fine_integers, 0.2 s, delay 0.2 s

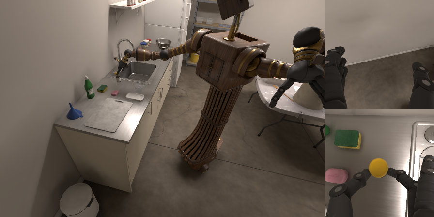R 624 -742 1048, 43 -24 -87, -57 -82 -6, 30, tips 0 -26 145, 23 87 141, 0 21 146, -23 87 141. L 451 628 1553, 52 53 -67, 52 -82 -25, 126, tips 0 76 145, 23 -74 147, 0 -74 147, -23 -74 147. Camera 1050 721 1844, -44 -63 -65, -85 52 7
62388,-74248,104847,28001,-9120,7686,3015,0,-2635,14454,2303,8732,14116,0,2149,14608,-2303,8733,14115,45050,62768,155267,-24624,-5747,-9457,12610,0,7575,14485,2303,-7409,14653,0,-7409,14653,-2303,-7409,14653

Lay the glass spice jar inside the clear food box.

60226,-74149,106056,27250,-13503,7759,1372,0,-803,13799,2303,8877,14050,0,-485,13511,-2303,8877,14049,45148,62683,155193,-24624,-5749,-9461,12610,0,7576,14485,2303,-7410,14652,0,-7410,14652,-2303,-7410,14652
